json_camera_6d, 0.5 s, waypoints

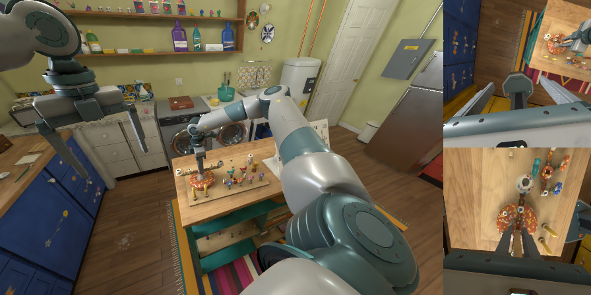R -114 117 807, 0 81 59, 31 56 -77, 27. L -272 28 381, 0 81 59, 73 -40 55, 128. Camera 677, 0 -81 -59
{"right": {"position": [-0.114, 0.117, 0.807], "rotation": [0.952, -0.177, 0.249, 0.305, 0.558, -0.772], "gripper": 0.027}, "left": {"position": [-0.272, 0.028, 0.381], "rotation": [-0.683, -0.431, 0.590, 0.731, -0.400, 0.553], "gripper": 0.128}}

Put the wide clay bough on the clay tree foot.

{"right": {"position": [-0.115, 0.119, 0.808], "rotation": [0.952, -0.176, 0.250, 0.305, 0.557, -0.772], "gripper": 0.046}, "left": {"position": [-0.272, 0.028, 0.381], "rotation": [-0.683, -0.430, 0.591, 0.731, -0.400, 0.553], "gripper": 0.128}}
